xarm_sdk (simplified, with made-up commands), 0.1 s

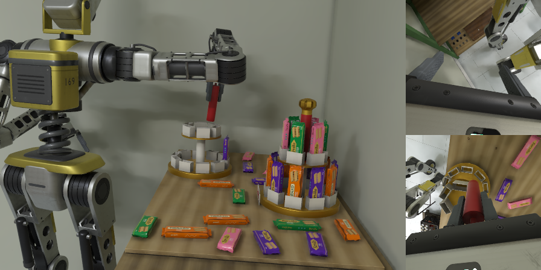R 340 -390 1110, 3 11 -99, 70 -71 -5, 29. L 211 112 862, -5 -62 -78, -82 47 -32, 110. Base. Camera -1111 -849 1292, 93 32 -20, 33 -94 4
right.set_servo_cartesian([340.0, -389.7, 1109.8, -176.8, -5.7, 44.5])
right.set_gripper_position(227)
left.set_servo_cartesian([211.1, 112.4, 861.9, -157.5, -32.3, -132.2])
left.set_gripper_position(850)
base.move(0.0, 0.0, 0.0)

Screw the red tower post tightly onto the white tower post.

right.set_servo_cartesian([318.2, -386.1, 1117.2, -179.1, -5.1, 66.5])
right.set_gripper_position(196)
